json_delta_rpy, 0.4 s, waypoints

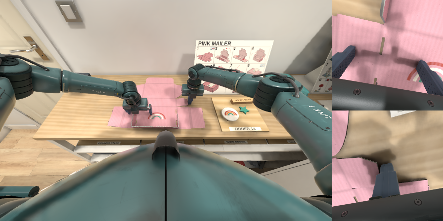R 576 -141 835, 1 0 -100, -1 -100 0, 0. L 498 143 836, 21 -1 -98, -4 -100 0, 110. Base. Head 0 53. Camera 101 0 1373, 61 0 -79, 0 -100 0

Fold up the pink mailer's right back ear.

{"right": {"position": {"x": 2.2, "y": 7.2, "z": 4.8}, "rotation": {"roll": 0.0, "pitch": 0.1, "yaw": 0.0}}, "left": {"position": {"x": -0.2, "y": 0.9, "z": -13.7}, "rotation": {"roll": 0.2, "pitch": -0.1, "yaw": -0.3}}, "base": {"forward": 0.0, "left": -0.2, "turn_left": 0.0}, "head": {"pan": -0.1, "tilt": -0.1}}
